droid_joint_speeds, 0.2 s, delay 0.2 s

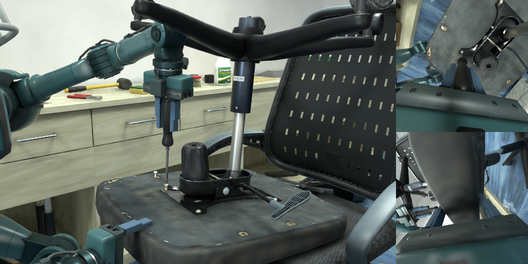R joints 18 51 -32 101 -45 28 7, 512 -163 610, 55 83 -9, -7 -5 -100, 73. L joints 111 2 -93 49 105 -109 -72, 535 35 807, -6 12 -99, 86 -50 -11, 30. Torso joints 61. Camera 667 -841 988, -7 97 -22, 100 7 -1

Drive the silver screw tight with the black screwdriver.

[0.00, 0.00, 0.00, 0.00, 0.00, 0.00, 0.01, 0.43, -0.03, 0.03, 0.07, 0.03, -0.05, -0.03, -2.06, 1.00, -0.002]
